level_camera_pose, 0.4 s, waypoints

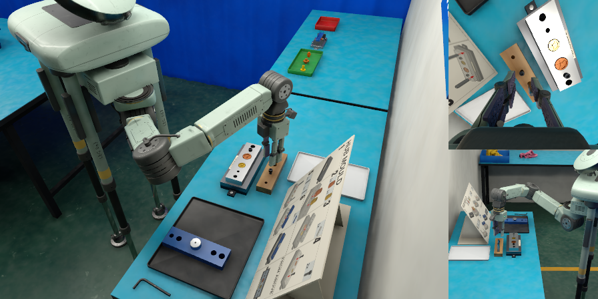R 114 718 798, 0 100 0, -57 0 82, 30. Base. Camera 1620, -3 65 76, 100 4 0
R528679449500600500443500582030 B500500500

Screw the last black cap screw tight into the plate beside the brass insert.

R529680449500600500442500582030
